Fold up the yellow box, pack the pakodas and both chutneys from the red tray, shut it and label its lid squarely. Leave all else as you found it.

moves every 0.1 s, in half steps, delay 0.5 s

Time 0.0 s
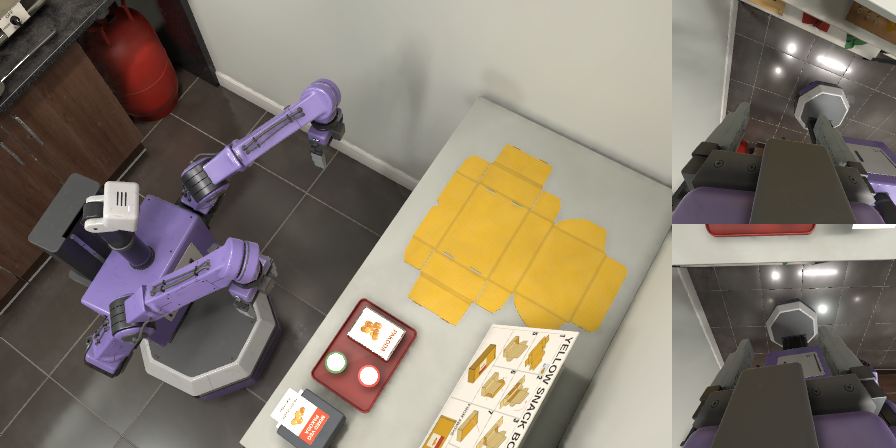C566 R431830353500600500457500410094e362821339 L469843453500600500457500410094e398817420

hold
R500498500 L500498500
R500492500e500492500 L500492500e500492500
R500484500e500484500 L500484500e500484500
R500474500e500472500 L500474500e500472500
R500462500e500462500 L500464500e500462500
R500452500e500452500 L500452500e500452500
R500442500e502446501 L500442500e500444500
R500434500e499440502 L498434499e501440503
R500426500e499438502 L498426499e500436506
R500426500e497436501 L498428499e500434506
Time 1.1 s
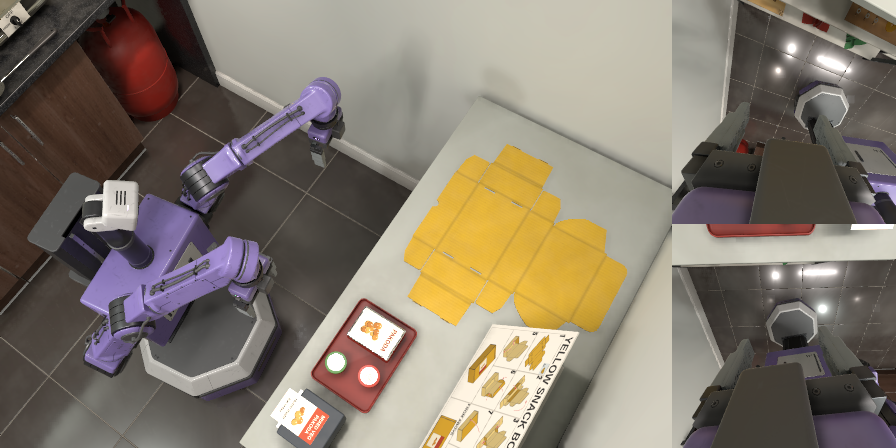C566 R431828353500600500457500410094e362818339 L469840453500600500457500410094e398814420

R500428500e497436501 L500430500e500434504
R500430500e498436499 L500432500e501436503
R502432501e500436500 L500434500e500436500
R502430501e500436500 L500432500e501436503
R500430500e500436500 L500434500e499436502
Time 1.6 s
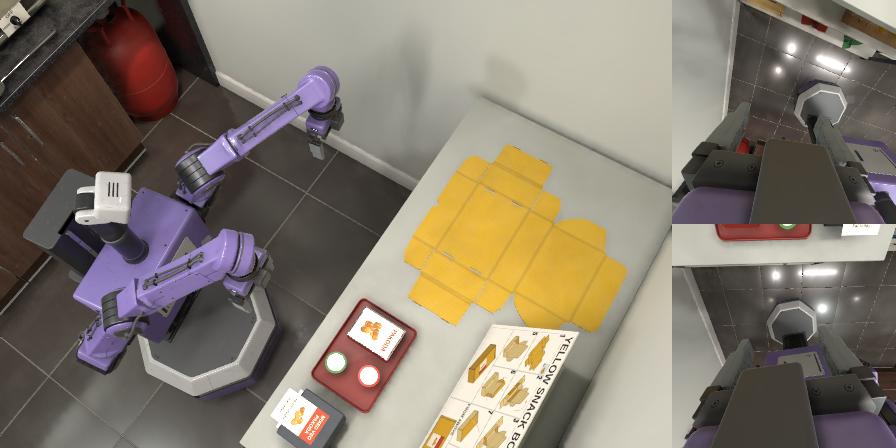C566 R431816353501600500457501410094e362807339 L469829453500600500457500410094e398802421

R500432500e500436500 L500434500e499436502
R500432500e500436500 L500434500e500436500
R502432501e500436500 L500434500e500436500
R502434501e500436500 L500436500e501436498
R502434501e500436500 L500436500e500436500
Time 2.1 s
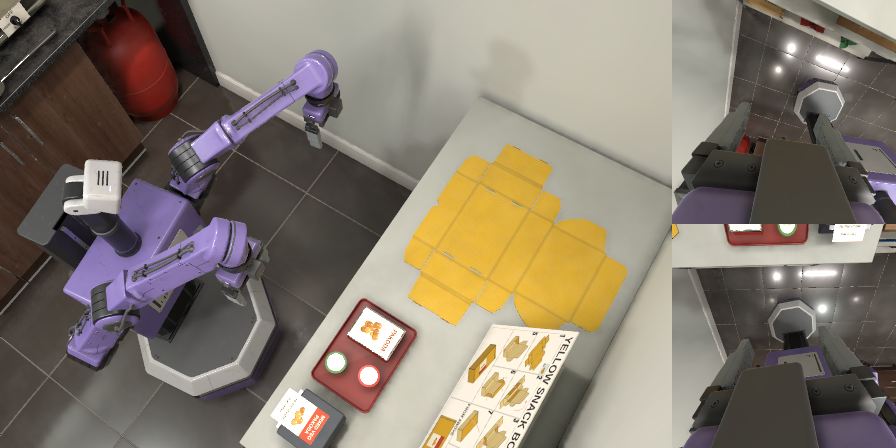C566 R431803353502600500457501410094e362794339 L469816453500600500457500410094e398789421

R500434500e500436500 L500436500e500436500
R500432500e500436500 L498434499e500436500
R500432500e500436500 L498434499e500436500
R501432498e500436500 L498434499e500436500
R501434498e501436498 L500436500e500436500
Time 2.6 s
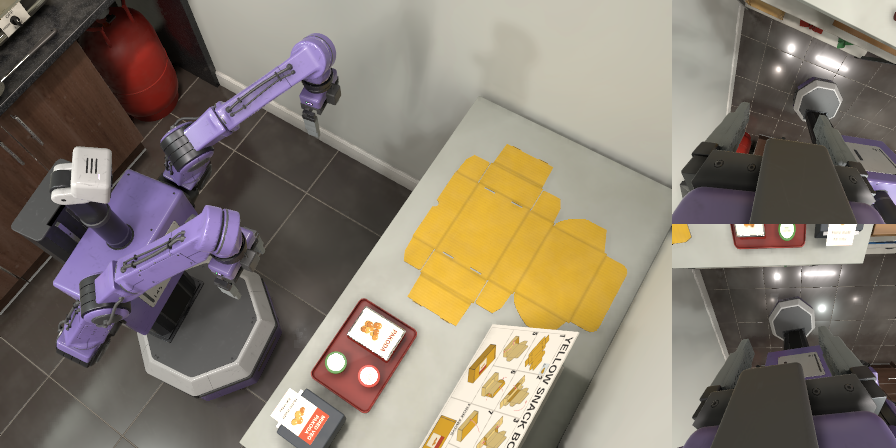C566 R431792353502600500457501410094e362784339 L469804453500600500457500410094e398779421

R502432501e500436500 L500434500e499436502
R502434501e500436500 L500436500e500436500
R502432501e500436500 L500434500e499436502
R500432500e500436500 L500434500e500436500
R500432500e500436500 L500434500e500436500
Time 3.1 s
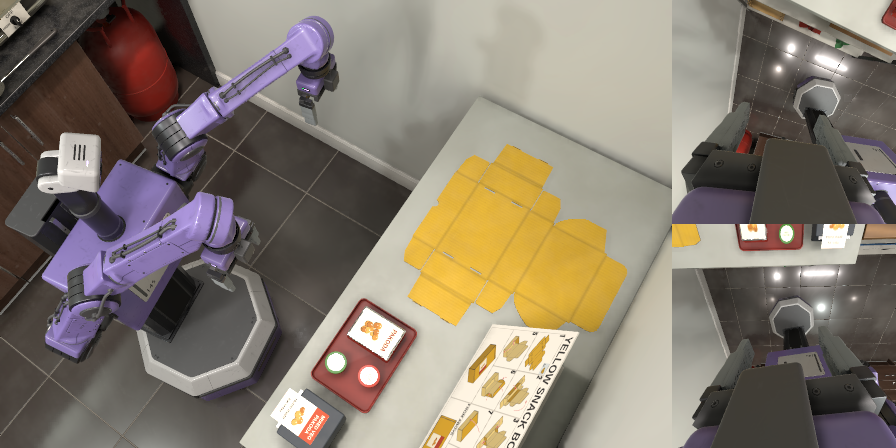C566 R431779353501600500457501410094e362771339 L469792453500600500457500410094e398767421

R500432500e500436500 L500434500e500436500
R500432500e500436500 L500434500e500436500
R502434501e500436500 L500436500e500436500
R502434501e501436498 L500438500e500436500
R502440501e503438499 L498442499e500438496
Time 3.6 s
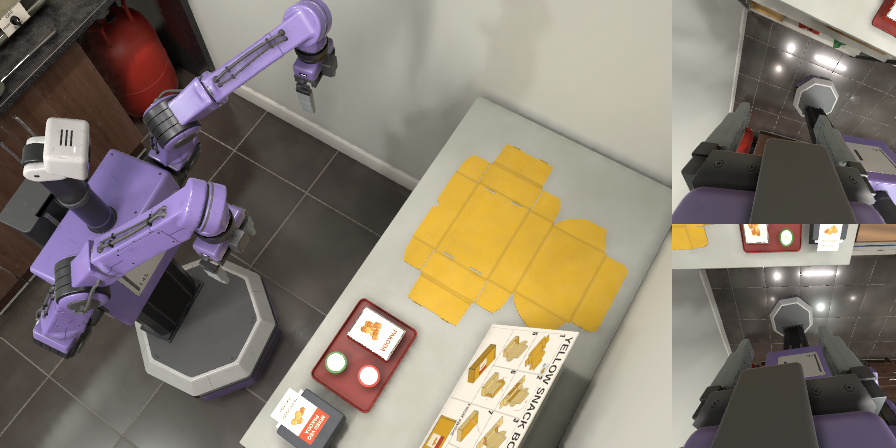C566 R431767353501600500457501410094e362759339 L469779453500600500457500410094e398754421

R500446500e501438498 L498448499e499440493
R501458498e499450497 L498458499e499452493
R501468498e499462497 L500468500e500464496
R500480500e501478498 L500480500
hold
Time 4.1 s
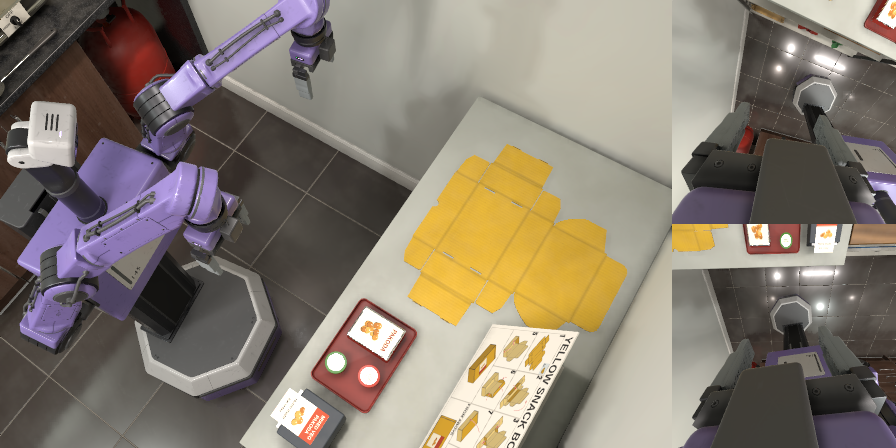C566 R431753353501600500457501410094e362744339 L469766453500600500457500410094e398740421

hold
hold
hold
R499500497
R500506494501502503500
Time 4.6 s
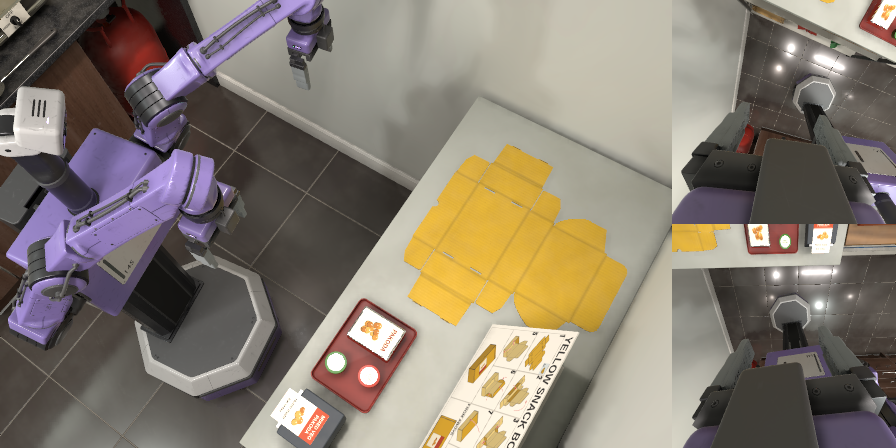C566 R431746353500600500457500410094e362737339 L469759453500600500457500410094e398733419

R502520484501506507500 L500498500
R508538471501514513500e507502477
R509560456499520517500e509502463
R512582444499524523500e513508447
R510604435498526527500e516512435
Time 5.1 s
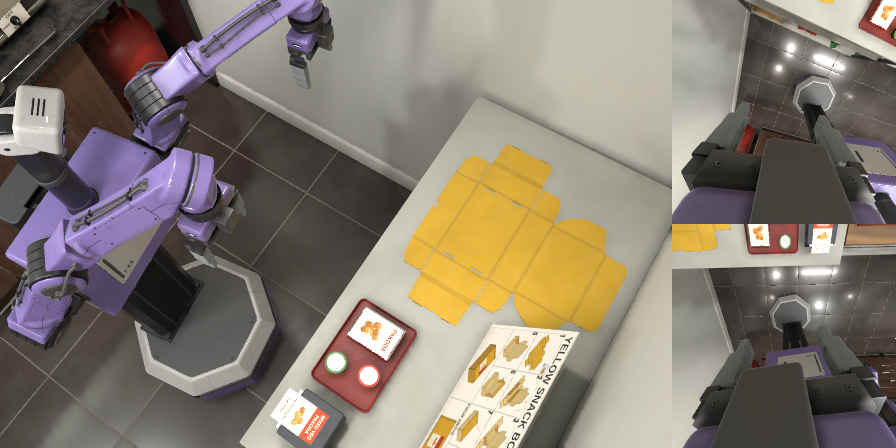C566 R431746353500600500457500410094e362737339 L469759453500600500457500410094e398733420

R506626427494528530500e519516423
R500644426492528531500e520520415
R494658426486524529500e519528406
R487668432483520525500e518536399
R480674438479512519500e516544394
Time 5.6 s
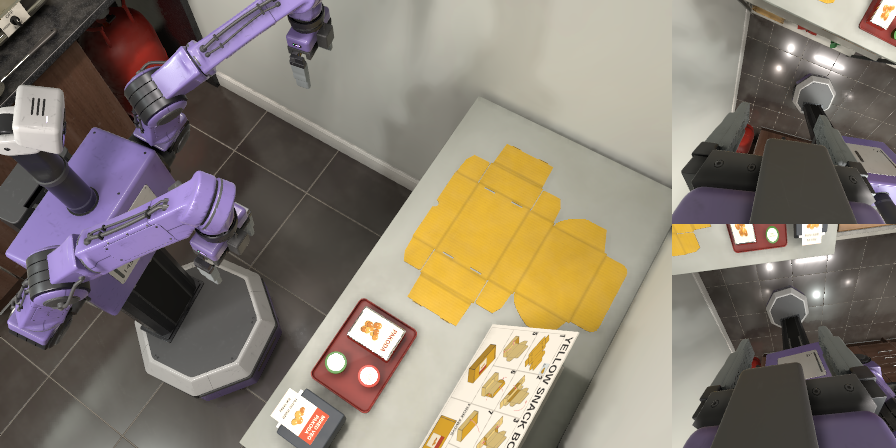C566 R433755346490600501448496415094e364737334 L469759453500600500457500410094e398733420

R475674444478506511500e512552392
R471670454480498501500e506558392
R471662464482492491500e498564393
R475650477487486479500e493566396
R479636489491482470500e488570402
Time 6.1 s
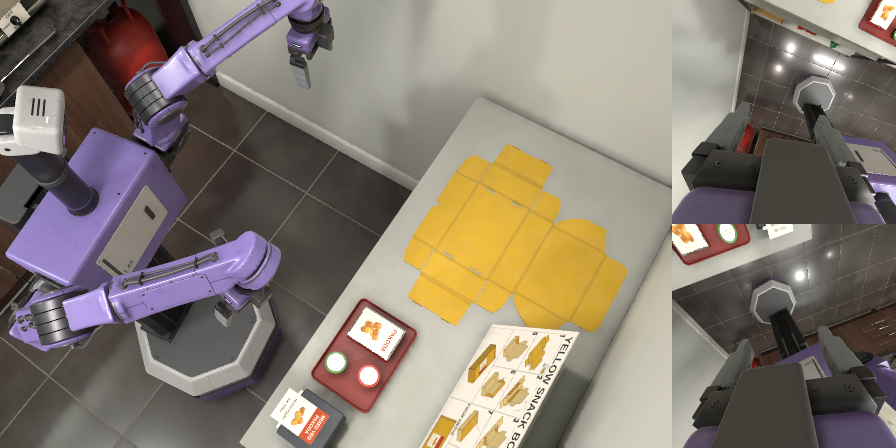C566 R432784333471596497437479425094e367741318 L469759453500600500457500410094e398733420

R484618502496478464500e483570409
R489598511499478461500e478568417
R494578519504478458500e476564427
R496560524507478457500e474558437
R499544530510480461500e473552446
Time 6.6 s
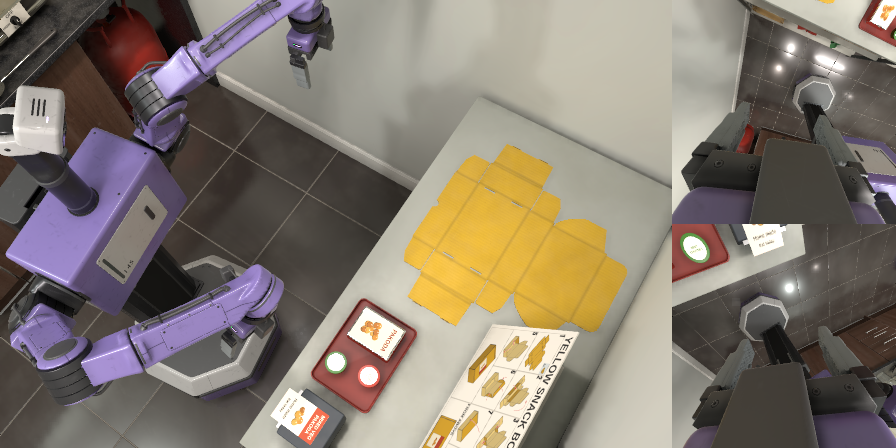C566 R427818325474595484438472427094e368755294 L469759453500600500457500410094e398733420

R499530528510482465500e475544455
R500520526510486471500e480536466
R499512519507490479500e484526476
R499506513503494486500
hold
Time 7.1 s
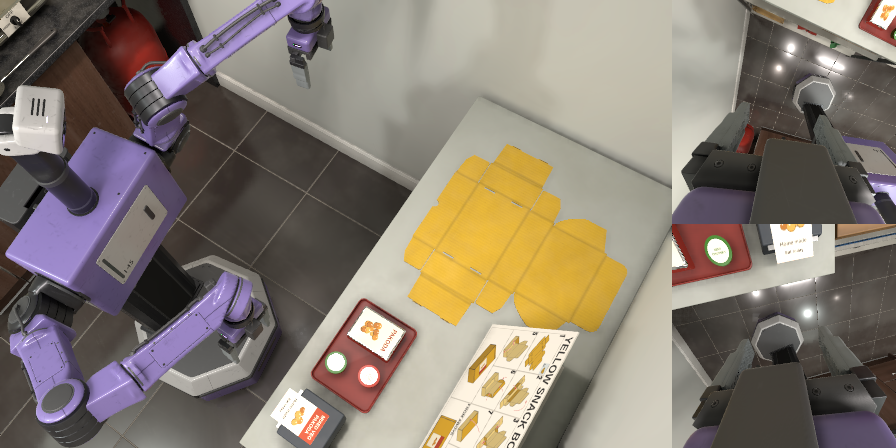C566 R426833327500599484443486419094e365765282 L469759453500600500457500410094e398733420

hold
hold
hold
L500500500
L502510501499496502500
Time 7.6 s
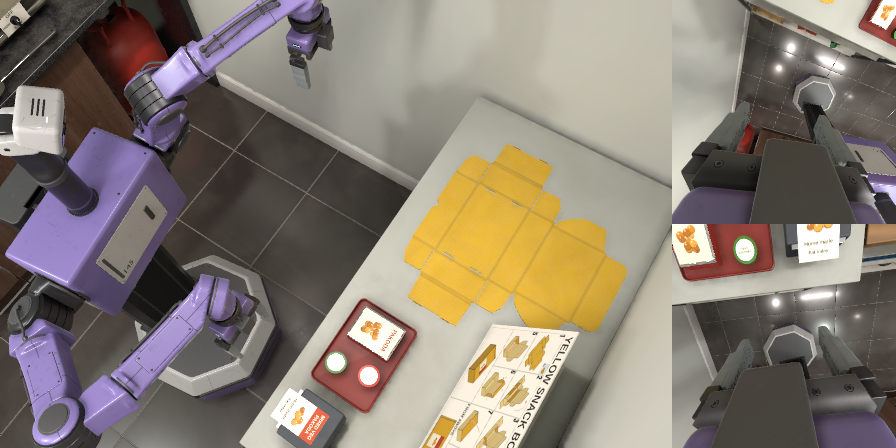C566 R425837331517598489449499414094e361772276 L469759453500600500457500410094e398733420

R500500500 L506532500498490506500e503498508
L511562500497480512500e507496516
L516596498498472516500e509494525
L515628495502466522500e513494531
L512658487505462526500e514494538
L504680476511464526500e517494544
L495694459519470523500e516494550
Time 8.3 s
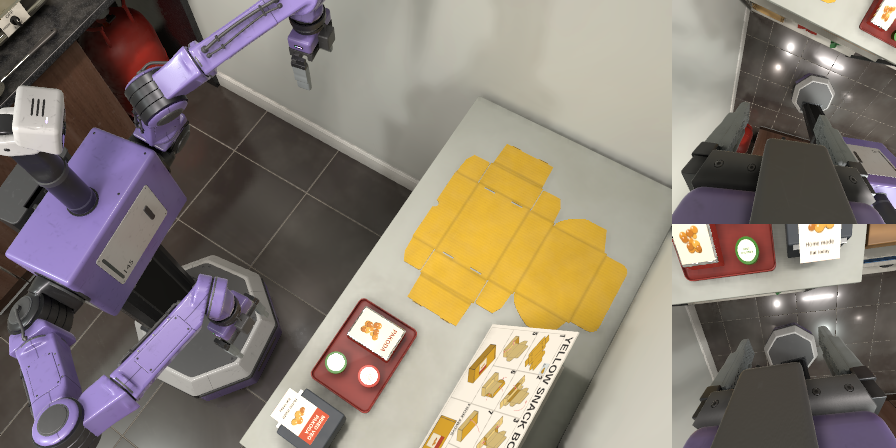C566 R425837332518598489449500414094e361772275 L470762453498600499461498408094e398733421

L483700441524480516500e517494554
L474696422527492507500e515494558
L465682401526506495500e512496561
L460662382518520483500e509496562
L456636361508530471500e507498561
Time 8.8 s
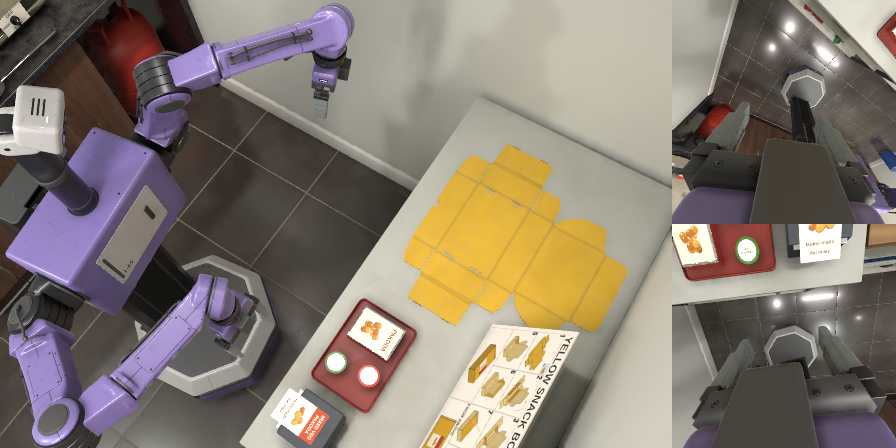C566 R425837332518598489449500414094e361772275 L472788451483599500482497402094e401732426

L454608345496538464500e503498560
L448578332483542458500e502500559
L443552329472544458500e501502555
L440528337466544462500e498502551
L441510355465540470500e499502545
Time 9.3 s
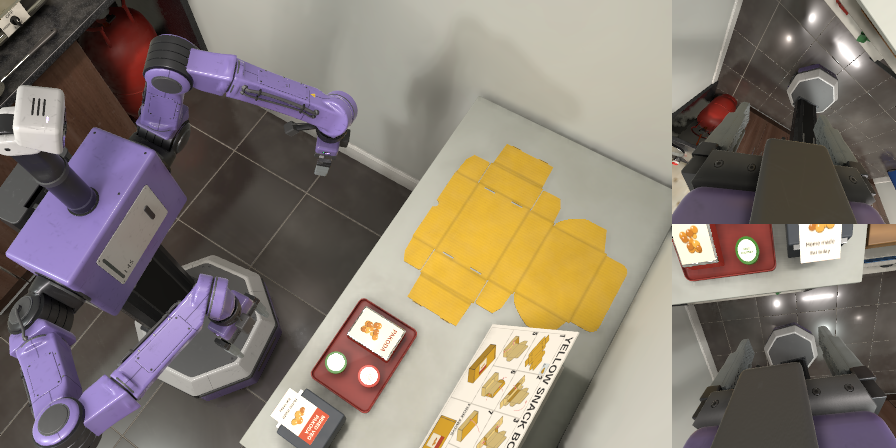C566 R426837332518598489449500414094e361772275 L466827432483597516482513403094e404731438

L445498382468532478500e500502537
L457494415474524485500e499502528
L472494447e501502520
L487496475491508496500e500502511
Le501500507
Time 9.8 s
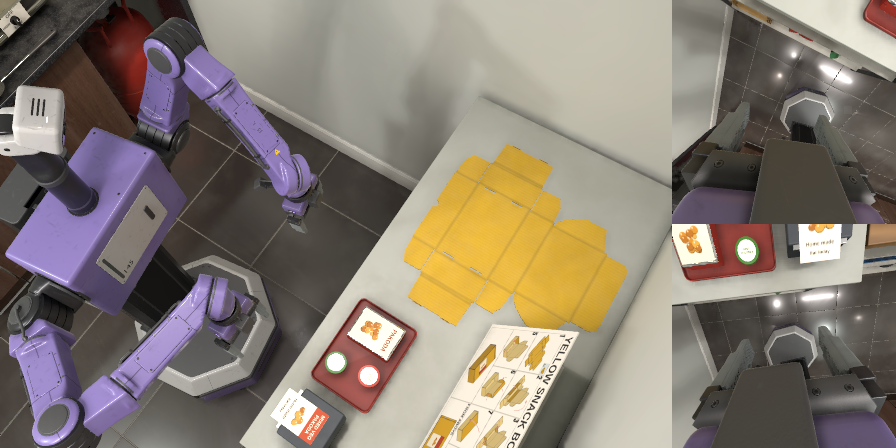C566 R425837332518598489449500414094e361772275 L457838404510599505461509408094e404731446

hold
hold
hold
hold
B500500505
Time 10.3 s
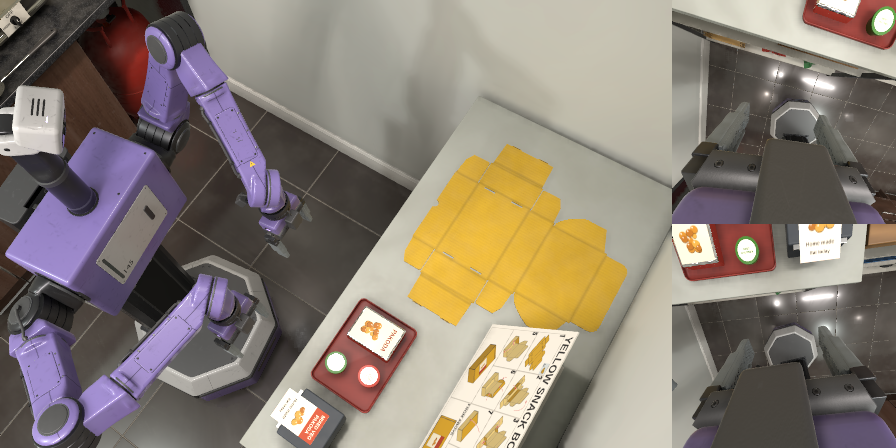C566 R425837332518598489449500414094e361772275 L450837390518598490449500414094e404731451

B500500514
B500500525
R501500503 L501500503 B500500536
L500500504 B500500545
B500500554
R501500503 B500500562
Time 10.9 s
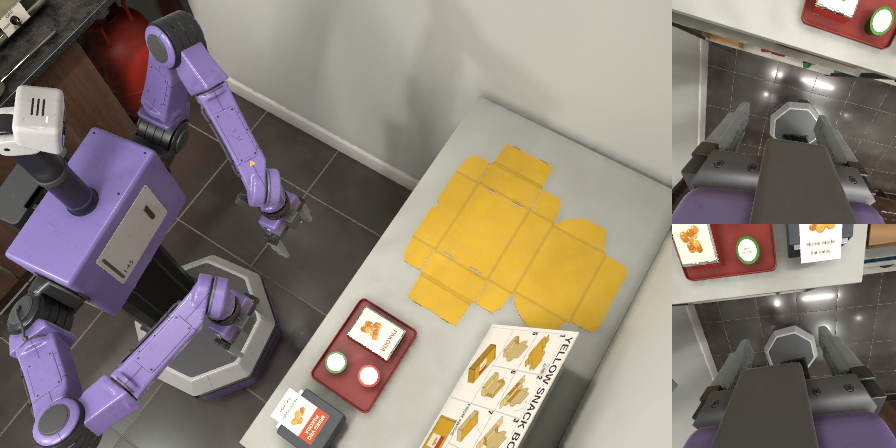C566 R426837332518598489450500414094e361772275 L450837391518598490450500414094e404731451

L499500502 B500500569
B500500575
B500500579
L499500502 B500500583
R499498502 L499500502 B500500585
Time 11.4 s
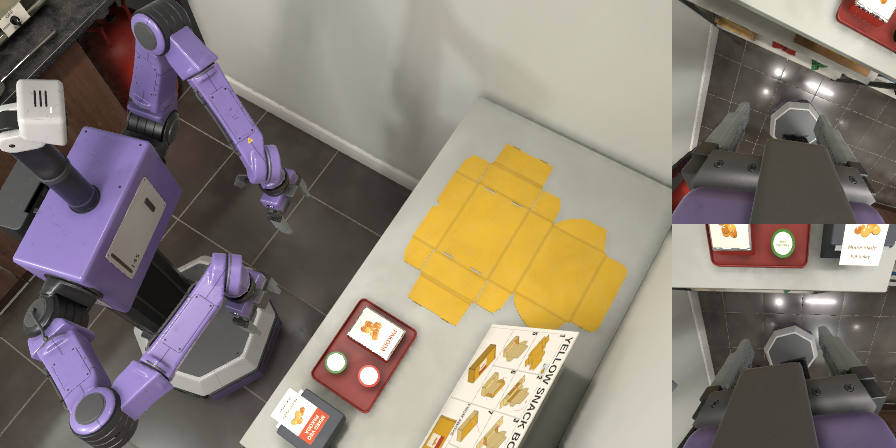C566 R435837349519598492465500406094e382772282 L449837411519598493465500406094e393731463

B500500587
B500500586
B500500585
B500500581
B500500577
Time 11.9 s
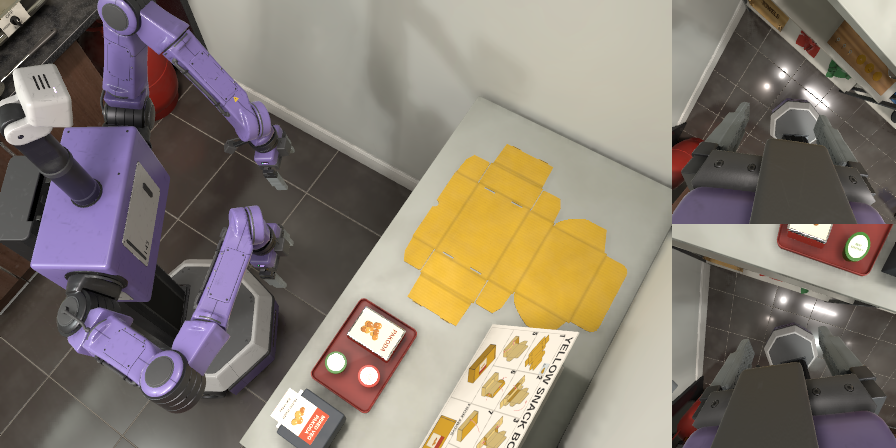C566 R444837376521598497490500401094e406772295 L441837439520598498489500401094e377731474

B500500571
B500500564
B500500556
R499500497 L501500498 B500500548
B500500539
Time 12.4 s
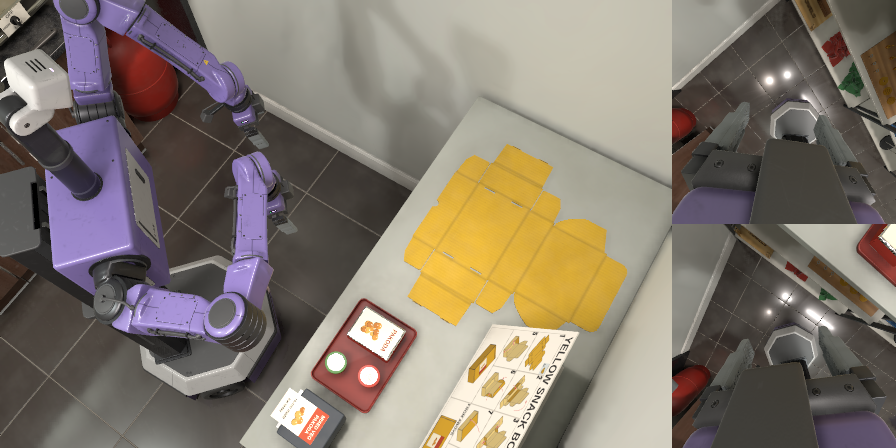C566 R445837409520598504519500402094e432772321 L424837469520598504519500402094e351731484

B500500529
R502500496 B500500518
L503500497
B505500501
B514500499
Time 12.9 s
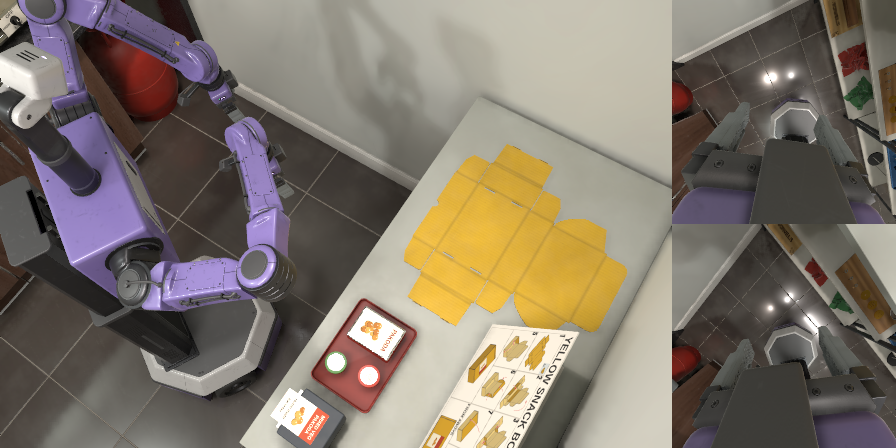C566 R439837432519598508539499408094e446772344 L407837486519598508539500408094e332731485

B525500500
B534500500
B544500500
B552500500
L502500501 B559500501
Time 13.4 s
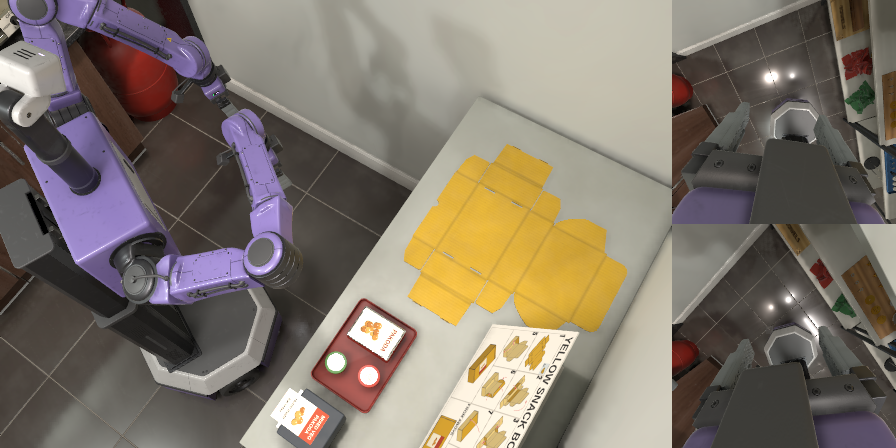C566 R439836436519598509543500410094e451772352 L404837489519598509543500410094e329731486

B565500501
B569500501
B572500501
B573500501
B573500501
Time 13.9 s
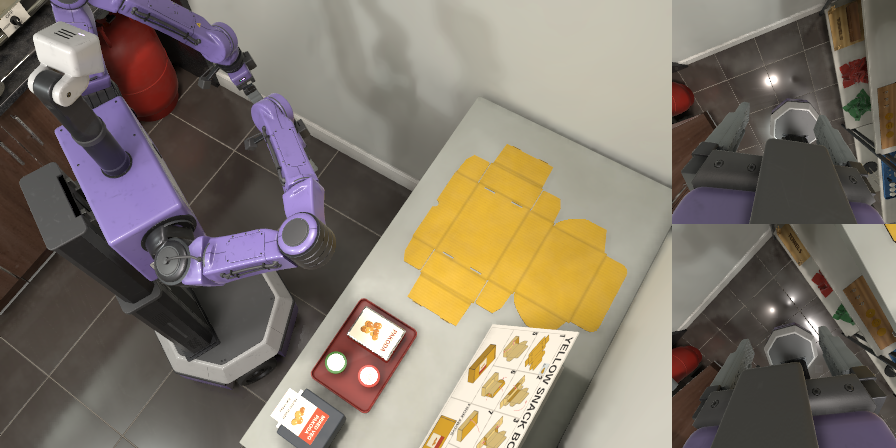C566 R456837447519598509543500410094e465772360 L422837499519598509543500410094e343731494

B571500501
B568500501
B563500501
B557500500
B549500500
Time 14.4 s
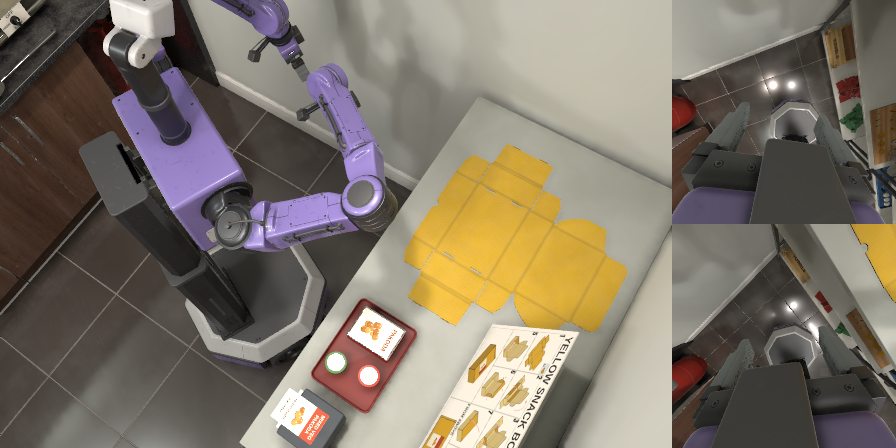C566 R490837468519598509544500410094e501772382 L455837520518598509543500410094e379731516

B541500500
B531500501
B521500501
B510500500
hold
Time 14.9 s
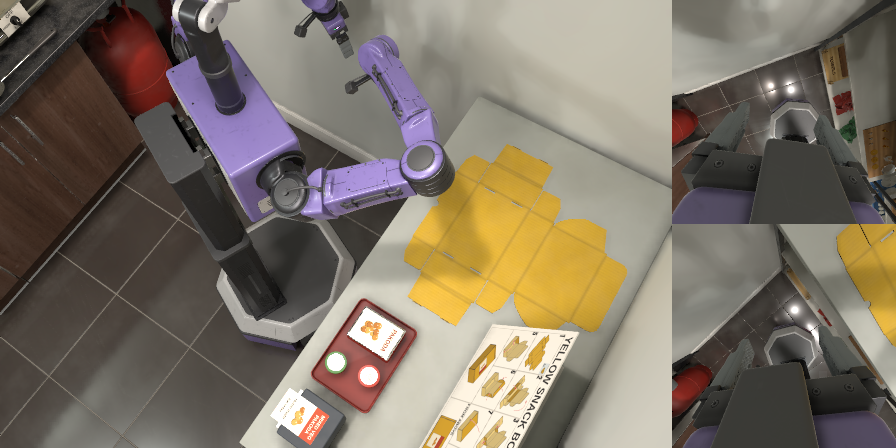C566 R517837484519598509544500410094e528772399 L482837536518598509544500410094e406731532

hold
hold
hold
R504502502
hold
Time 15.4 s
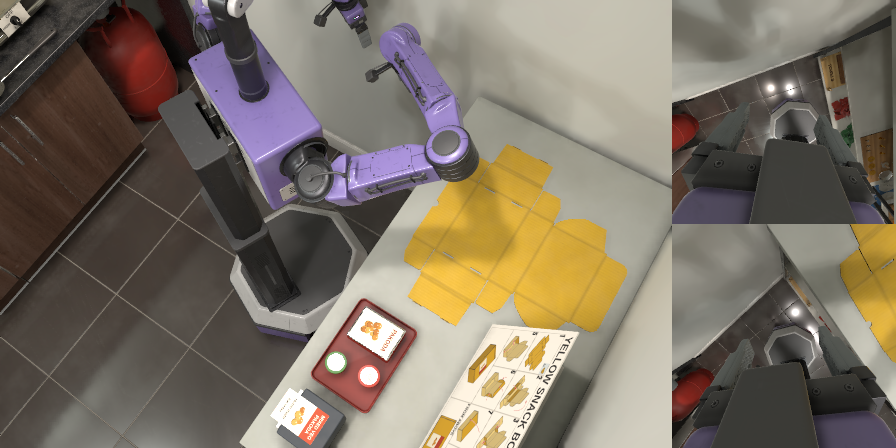C566 R526837489519598509544500410094e536772404 L490837542518598509544500410094e414731537

hold
hold
B502500500
B510500500
B520500500
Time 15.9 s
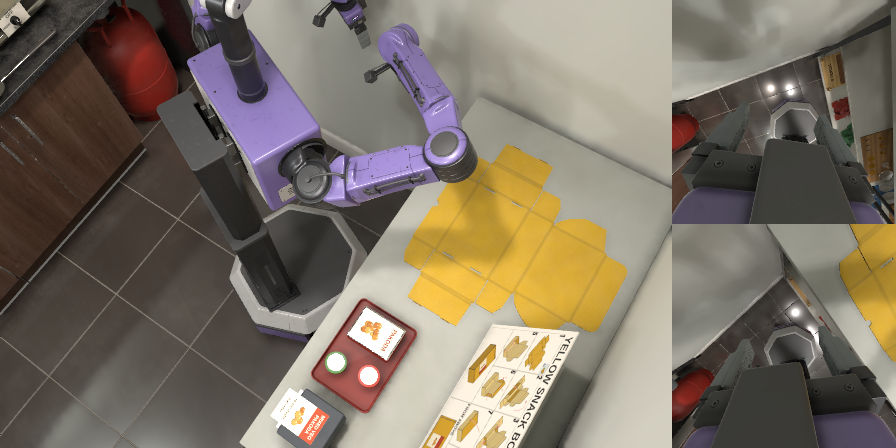C566 R525837489519598509544500410094e536772404 L490837541518598509544500410094e414731537

B524500500
B516500500
B506500497
B501500489
B501500479
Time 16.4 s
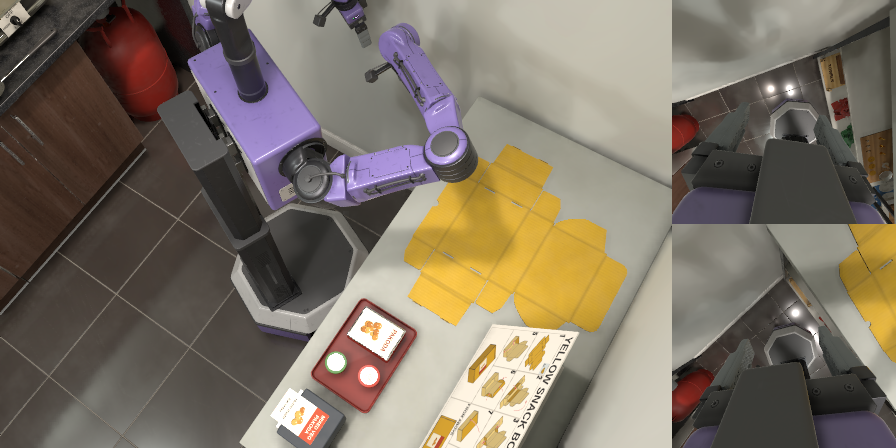C566 R526836489519598509544500410094e537772404 L491837542519598509544500410094e415731538

B502500468
R508504501 L508504501 B503500459
L510504502 B505500450
B506500442
R498498495 B506500435
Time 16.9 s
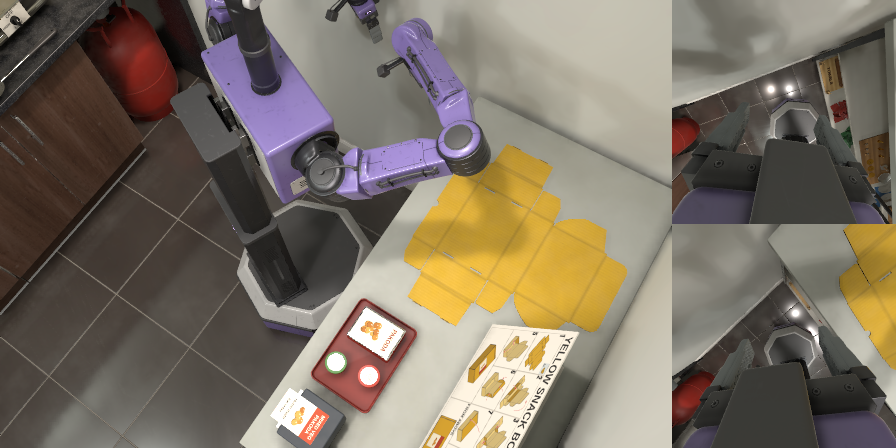C566 R532837491519598508542499409094e543772407 L498837544519598508542500409094e422731541

B506500429
B506499424
L503500499 B507499419
B507499416
B508499414
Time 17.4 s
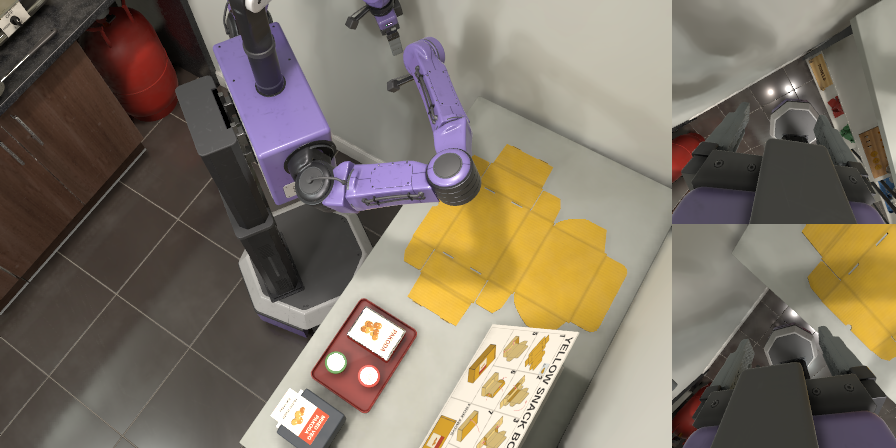C566 R540837474520598505527499404094e536772391 L515837532520598505526500404094e437731542

B508499413
B508499413
R498500499 B507499414
B507499416
B507499420
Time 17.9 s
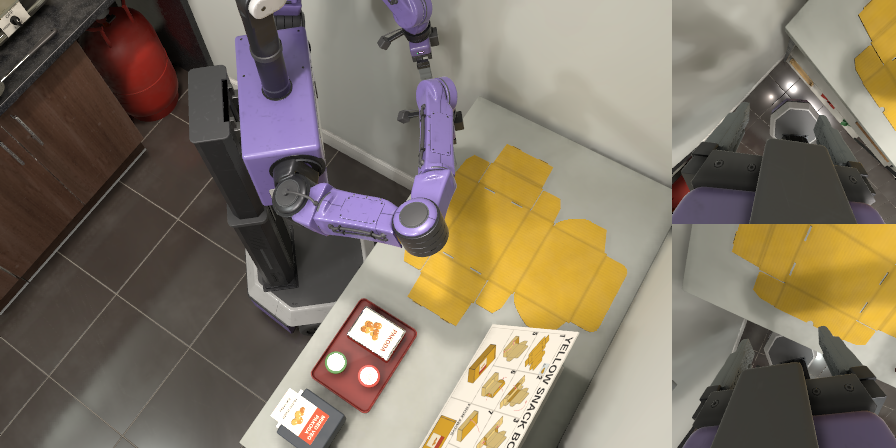C566 R545837440521598499496500400094e514772360 L539837503520598499496500400094e470731536

B507499425
B506499431
B505499438
R501498503 B504499445
B504499453
